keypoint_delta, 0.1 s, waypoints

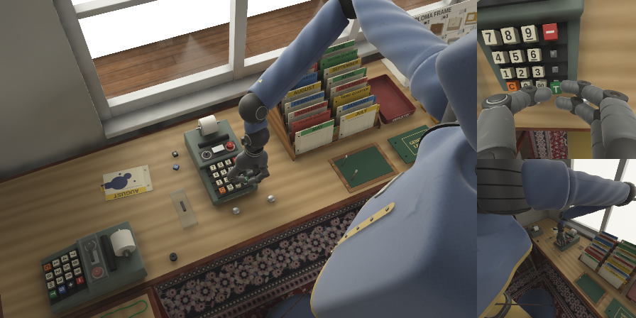R 74 1277 736, -7 100 -3, 95 7 29, 8, tips 0 -19 159, 15 15 161, -15 8 159. Base. Camera 1357, 3 84 54, 100 -3 0

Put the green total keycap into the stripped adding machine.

R499506501507500502493499497t500504498i500494497m500500500 B500500500
